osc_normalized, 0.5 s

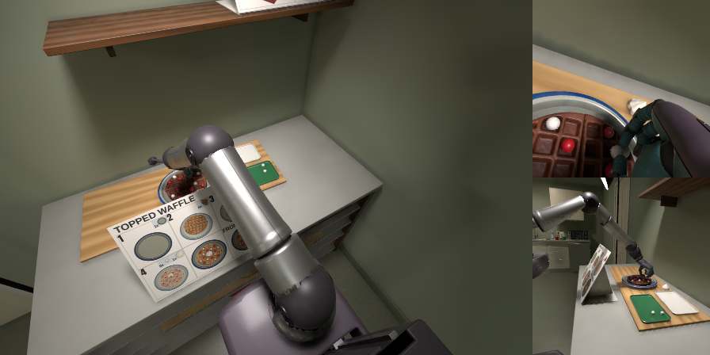R 744 89 63, -1 -1 -100, 88 -47 0, 2, tips 17 34 106, 19 59 108, 6 43 69, -10 41 61, -21 40 55. Base. Camera 11 117 807, 56 -32 -76, -49 -87 0

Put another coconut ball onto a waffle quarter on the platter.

[0.027, 0.059, -0.116, 0.003, -0.001, 0.020, 1.00, 0.000, 0.000, 0.000, 0.000, 0.000, 0.000, 0.000, 0.000, 0.000, 0.000, 0.000, 0.000, 0.000, 0.000, 0.000, 0.000, 0.000, 0.000]
